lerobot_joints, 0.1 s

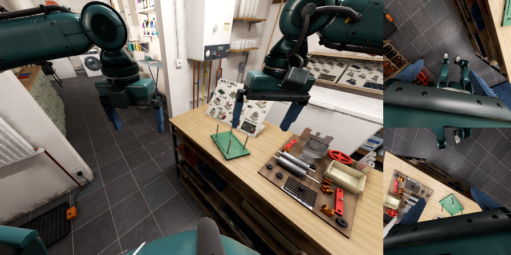R joints 123 38 -96 105 -61 97 -112, 395 -134 375, 0 0 -100, 0 100 0, 110. L joints 122 47 -95 113 117 -98 67, 376 180 357, 0 0 -100, 0 -100 0, 110. Torso joints 481. Base. Head 6 37. Camera 116 9 563, 79 8 -61, 10 -99 0
{"right_j1.pos": 122.9, "right_j2.pos": 37.7, "right_j3.pos": -95.5, "right_j4.pos": 105.1, "right_j5.pos": -61.0, "right_j6.pos": 97.4, "right_j7.pos": -111.9, "right_grip.pos": 100, "left_j1.pos": 121.8, "left_j2.pos": 47.4, "left_j3.pos": -95.3, "left_j4.pos": 112.9, "left_j5.pos": 117.0, "left_j6.pos": -98.3, "left_j7.pos": 66.5, "left_grip.pos": 100, "t1.pos": 481.3, "forward.pos": 0.0, "left.pos": 0.0, "turn_left.pos": 0.0, "pan.pos": 6.0, "tilt.pos": 37.3}

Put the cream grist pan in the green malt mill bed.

{"right_j1.pos": 123.0, "right_j2.pos": 37.7, "right_j3.pos": -95.5, "right_j4.pos": 105.3, "right_j5.pos": -61.0, "right_j6.pos": 97.4, "right_j7.pos": -111.8, "right_grip.pos": 100, "left_j1.pos": 121.9, "left_j2.pos": 47.5, "left_j3.pos": -95.3, "left_j4.pos": 113.1, "left_j5.pos": 117.0, "left_j6.pos": -98.3, "left_j7.pos": 66.7, "left_grip.pos": 100, "t1.pos": 481.3, "forward.pos": 18.2, "left.pos": 4.7, "turn_left.pos": -2.5, "pan.pos": 6.0, "tilt.pos": 37.3}
